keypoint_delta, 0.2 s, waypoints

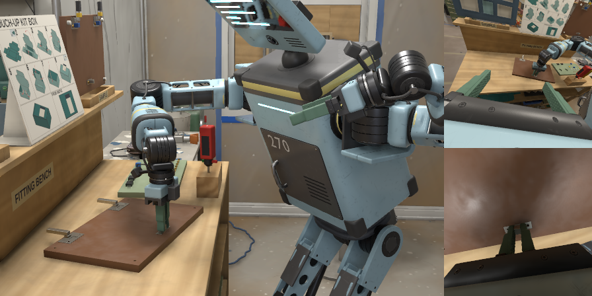R -156 564 1414, 1 100 0, 33 0 94, 13. L 159 203 1093, -87 39 30, 33 1 94, 110. Base. Camera 600, 0 24 97, 100 0 0

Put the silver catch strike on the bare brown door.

R500501500496500490504500511 L500500500 B500500500
